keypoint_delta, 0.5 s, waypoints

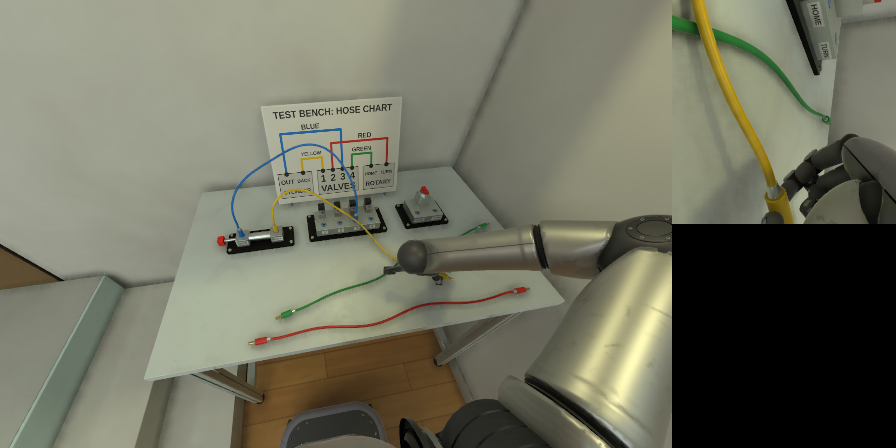R 282 556 311, 47 84 -27, 51 0 86, 3, tips 15 27 90, 16 48 91, 6 37 56, -9 35 49. Base. Camera 580, 0 74 67, 100 0 0

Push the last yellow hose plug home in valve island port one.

R479393502463526536461523527t502512494i502488494m500501498r500501498 B500500500
